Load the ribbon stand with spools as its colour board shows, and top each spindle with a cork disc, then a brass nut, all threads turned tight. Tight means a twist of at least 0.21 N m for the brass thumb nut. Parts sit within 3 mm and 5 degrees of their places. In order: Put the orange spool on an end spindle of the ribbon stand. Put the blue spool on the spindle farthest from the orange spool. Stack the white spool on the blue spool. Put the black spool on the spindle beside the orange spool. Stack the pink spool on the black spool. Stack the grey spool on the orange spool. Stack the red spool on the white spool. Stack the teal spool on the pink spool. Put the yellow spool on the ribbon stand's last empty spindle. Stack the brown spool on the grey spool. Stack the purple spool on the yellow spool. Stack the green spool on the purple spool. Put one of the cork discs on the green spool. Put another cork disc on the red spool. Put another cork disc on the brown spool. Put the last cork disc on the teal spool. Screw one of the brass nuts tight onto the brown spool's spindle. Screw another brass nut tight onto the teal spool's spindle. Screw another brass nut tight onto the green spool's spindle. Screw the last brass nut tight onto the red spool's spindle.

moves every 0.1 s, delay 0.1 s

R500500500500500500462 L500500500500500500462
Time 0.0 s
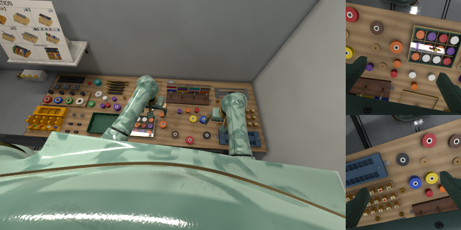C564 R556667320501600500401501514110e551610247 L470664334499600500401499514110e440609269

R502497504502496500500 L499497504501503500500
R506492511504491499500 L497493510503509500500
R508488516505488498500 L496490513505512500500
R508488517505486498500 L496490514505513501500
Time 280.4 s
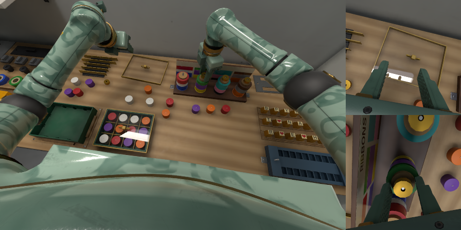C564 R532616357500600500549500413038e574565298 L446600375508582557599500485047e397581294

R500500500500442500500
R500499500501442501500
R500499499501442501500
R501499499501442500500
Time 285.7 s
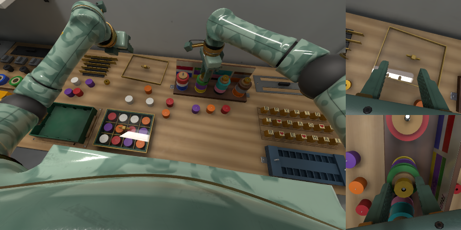C564 R532617357500600500487500599037e577556301 L446600375508582557599500485047e397581294

R500500500500496500500
R500500500500475500500
R500500500500454500500
R500499500500445500500
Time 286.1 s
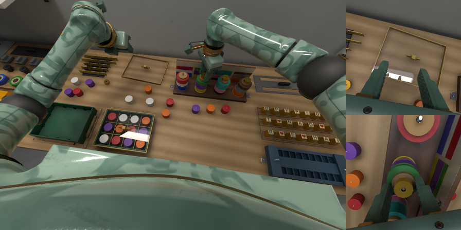C564 R532617357500600500462500593037e577556300 L446600375508582557599500485047e397581294

R500499499500442501500
R500499499501442501500
R500500500501442500500
R500500500501442500500
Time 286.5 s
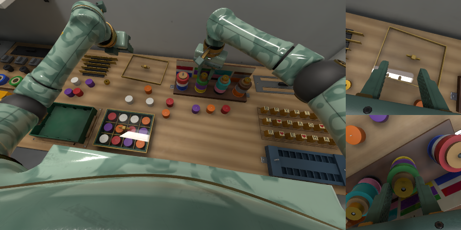C564 R532617357500600500402500521037e576559300 L446600375508582557599500485047e397581294

R500499499500442500500
R500499499500442500500
R500499500500442501500
R500500500501442501500
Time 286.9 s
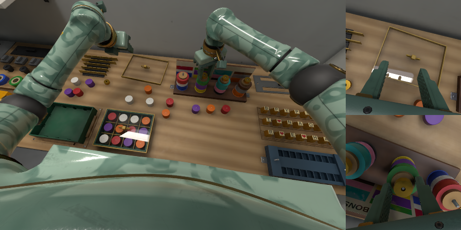C564 R532617357500600500421500438037e575562299 L446600375508582557599500485047e397581294

R500500499501442500500
R500500499501442500500
R500499500500442500500
R500499500500441500500
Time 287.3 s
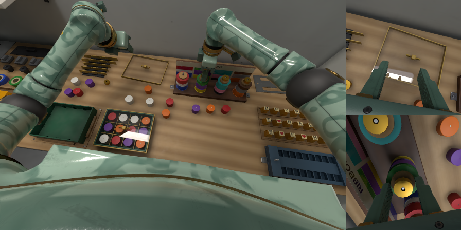C564 R532617357500600500497500400037e574564298 L446600375508582557599500485047e397581294

R500499500501442501500
R500500499501442501500
R500500499501442500500
R500500500501442500500
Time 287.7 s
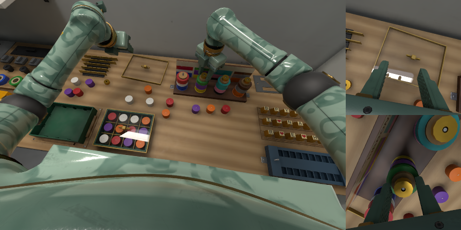C564 R532617357500600500575500434037e574565298 L446600375508582557599500485047e397581294

R500499500501442500500
R500499499500442500500
R500499499500442501500
R500500500501442501500
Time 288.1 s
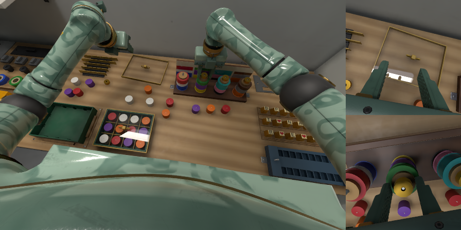C564 R531617357500600500599500516037e573567297 L446600375508582557599500485047e397581294

R500500500501442500500
R500500500501443500500
R500499500500447501500
R500499499500466500500
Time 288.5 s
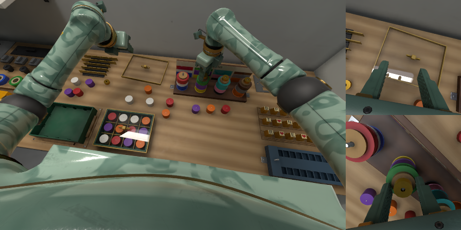C564 R532617357500600500561500579037e572568297 L446600375508582557599500485047e397581294

R500499499500488500500
R500500499500498500500
hold
R500499500500500500483
R500499500
